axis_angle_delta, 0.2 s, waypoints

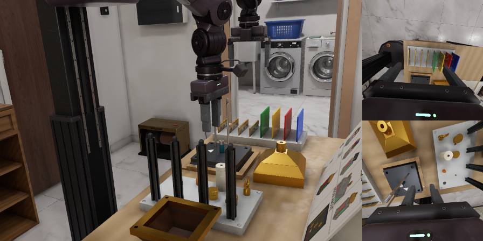R 440 -71 118, 0 0 -100, -13 -99 0, 38. L 433 278 227, 0 0 -100, 100 0 0, 110. Base. Camera 758 -798 376, -47 83 -29, 88 47 -6

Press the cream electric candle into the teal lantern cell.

right position: 2.0 -4.2 -1.3; rotation: -0.43 -0.87 -0.24 0.2; gripper: 4.1
left position: 0.0 0.0 0.0
base: 0.0 0.0 0.0
